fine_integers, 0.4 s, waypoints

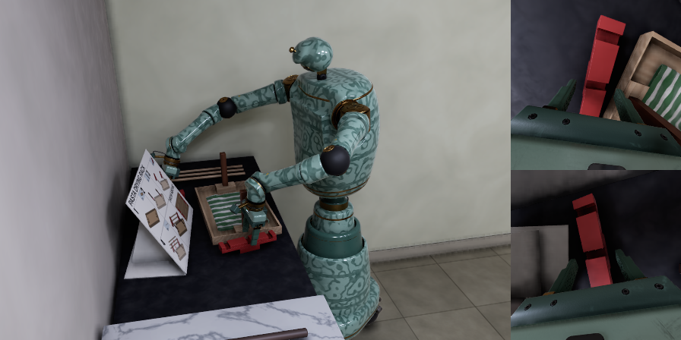R 699 -234 55, 41 12 -90, -8 -98 -16, 70. L 494 254 56, 13 -13 -98, 0 -99 13, 70. Base. Camera 1025 1697 1002, -33 -85 -41, -93 38 -3
69937,-23410,5477,-29255,1633,-6219,6974,49353,25433,5636,30029,88,2017,6975,0,0,0

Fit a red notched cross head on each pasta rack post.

71223,-23002,2665,-29272,1675,-6329,2974,49669,25065,2562,30024,75,1998,2975,5,2,1
